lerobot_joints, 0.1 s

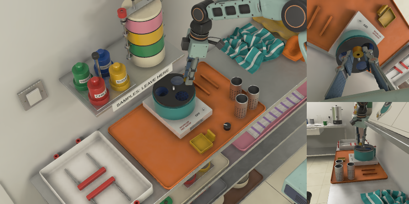R joints 18 44 28 80 -5 57 -50, 616 60 196, 2 25 -97, -81 57 13, 29. Torso joints 421. Base. Camera -203 831 1474, 50 -37 -78, -66 -75 -7
{"j1.pos": 18.5, "j2.pos": 44.5, "j3.pos": 27.6, "j4.pos": 80.2, "j5.pos": -5.2, "j6.pos": 57.1, "j7.pos": -49.6, "grip.pos": 21, "t1.pos": 420.5, "forward.pos": 0.0, "left.pos": 0.0, "turn_left.pos": 0.0}

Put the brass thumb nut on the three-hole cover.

{"j1.pos": 21.6, "j2.pos": 49.0, "j3.pos": 33.7, "j4.pos": 75.8, "j5.pos": -5.6, "j6.pos": 58.7, "j7.pos": -65.7, "grip.pos": 18, "t1.pos": 420.5, "forward.pos": -0.1, "left.pos": 0.1, "turn_left.pos": 0.0}
